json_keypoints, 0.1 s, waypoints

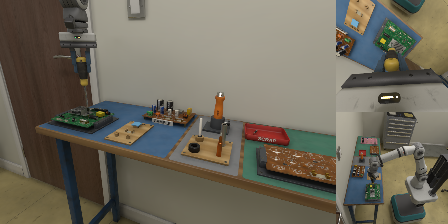R 596 29 203, 0 0 -100, -54 84 0, 31. Base. Camera 11 -457 294, 91 26 -33, 28 -96 2
{"arm": {"points": [596.0, 29.2, 323.5, 610.4, 7.7, 203.5, 582.5, 51.0, 203.5]}, "base": [0.0, 0.0, 0.000]}

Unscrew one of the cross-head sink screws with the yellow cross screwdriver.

{"arm": {"points": [595.1, 30.4, 324.2, 587.8, 11.4, 204.1, 604.1, 49.9, 204.3]}, "base": [0.1, 0.0, 0.000]}
